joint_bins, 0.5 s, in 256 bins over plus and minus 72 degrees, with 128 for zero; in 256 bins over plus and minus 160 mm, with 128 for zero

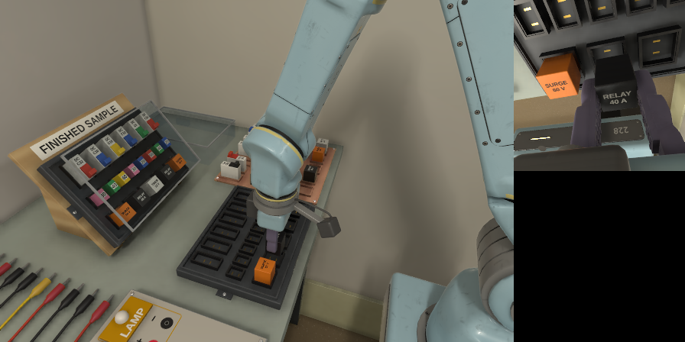R joints 4 22 -4 139 0 22 -20, 386 -42 919, 0 0 -100, 3 -100 0, 27. Torso joints 532. Base. Camera 265 350 1351, 30 -77 -57, -93 -37 1

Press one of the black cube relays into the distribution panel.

127 130 128 128 129 126 130 66 128 128 128 128
